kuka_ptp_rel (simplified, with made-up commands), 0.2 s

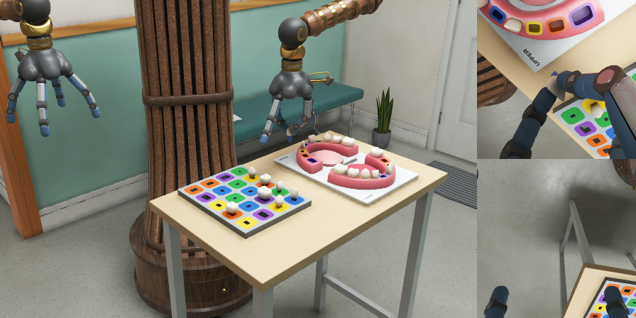R joints 74 77 -91 121 78 -96 -44, 556 -377 231, 0 0 -100, 0 100 0, 195, tips 0 -110 179, 109 0 179, 0 109 179, -109 0 179. L joints 64 83 -110 125 72 -77 -75, 528 280 133, 1 0 -100, 76 66 0, 8, tips 0 14 178, 116 0 177, 0 -13 178, -126 0 173. Torso joints 410. Base. Camera 1859 -44 689, -89 11 -43, 13 99 -2

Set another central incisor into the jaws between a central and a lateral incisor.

R: PTP_REL {A1 -0.03, A2 -0.01, A3 -0.02, A4 -0.05, A5 -0.01, A6 0.01, A7 -0.01}
L: PTP_REL {A1 6.21, A2 0.83, A3 -1.99, A4 4.03, A5 -1.56, A6 0.81, A7 -0.69}
L: GRIP(0.0)
